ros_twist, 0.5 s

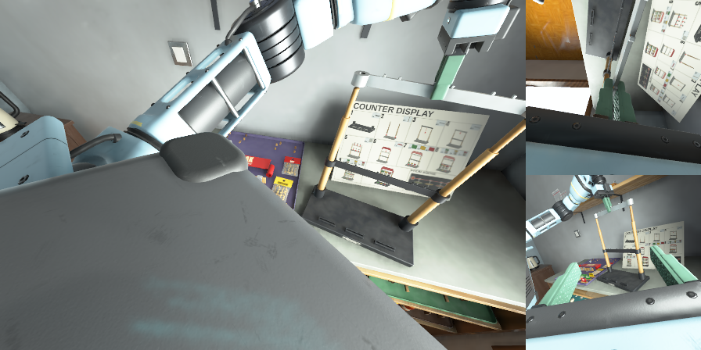R 362 -366 293, 40 90 18, 91 -40 -1, 101. L 564 121 424, 8 -18 -98, 92 38 0, 5. Base. Head 50 47. Camera 86 61 575, 43 52 -74, 77 -64 0

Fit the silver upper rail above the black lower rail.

right_twist: {linear: {x: 0.000, y: 0.000, z: 0.000}, angular: {x: 0.00, y: 0.00, z: 0.00}}
right_gripper: {position: 0.101}
left_twist: {linear: {x: -0.001, y: 0.001, z: -0.017}, angular: {x: 0.00, y: 0.00, z: 0.00}}
left_gripper: {position: 0.000}
cmd_vel: {linear: {x: 0.000, y: 0.000}, angular: {z: 0.000}}
head: {pan: 0.00, tilt: 0.00}
